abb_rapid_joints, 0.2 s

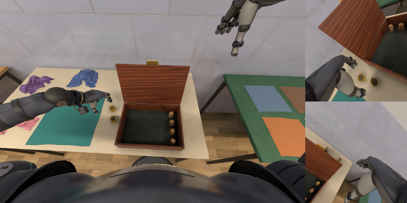R joints 117 58 -75 121 89 -98 62, 444 -219 537, 0 0 -100, 100 0 0, 96, tips 15 -12 123, 21 106 124, 4 106 125, -13 107 122, -28 104 102. L joints 37 80 -58 127 60 -42 18, 421 272 190, 0 0 -100, -83 56 0, 74, tips 15 -1 125, 23 -92 126, 6 -89 125, -10 -40 66, -22 -39 60. Torso joints 807. Base. Head 0 57. Camera 120 0 705, 54 0 -84, 0 -100 0
T_ROB_R: MoveAbsJ [116.9,58.1,-74.7,120.8,88.9,-98.5,62.0], vmax, fine, tool0;
T_ROB_R: g_MoveTo 96.0;
T_ROB_R: Set_thumb [14.9,-12.0,123.1];
T_ROB_R: Set_index [21.1,105.6,124.2];
T_ROB_R: Set_middle [3.9,106.3,125.3];
T_ROB_R: Set_ring [-12.5,106.7,121.6];
T_ROB_R: Set_little [-28.1,104.4,102.2];
T_ROB_L: MoveAbsJ [36.7,80.4,-58.2,126.9,60.3,-42.4,17.7], vmax, fine, tool0;
T_ROB_L: g_MoveTo 74.2;
T_ROB_L: Set_thumb [15.3,-1.4,124.5];
T_ROB_L: Set_index [23.4,-91.9,125.6];
T_ROB_L: Set_middle [6.4,-89.4,125.2];
T_ROB_L: Set_ring [-9.8,-40.0,65.9];
T_ROB_L: Set_little [-21.5,-39.0,59.8];
Set_torso [806.9];
Set_base [0.0,0.0,0.0];
Set_head [0.0,57.2];

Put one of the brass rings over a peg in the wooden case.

T_ROB_L: MoveAbsJ [33.0,77.6,-60.7,123.1,56.7,-37.7,14.8], vmax, fine, tool0;
T_ROB_L: g_MoveTo 67.2;
T_ROB_L: Set_thumb [15.3,-5.9,124.4];
T_ROB_L: Set_index [23.4,-88.0,125.5];
T_ROB_L: Set_middle [6.8,-88.0,125.3];
T_ROB_L: Set_ring [-9.9,-40.0,65.9];
T_ROB_L: Set_little [-21.3,-39.0,59.9];
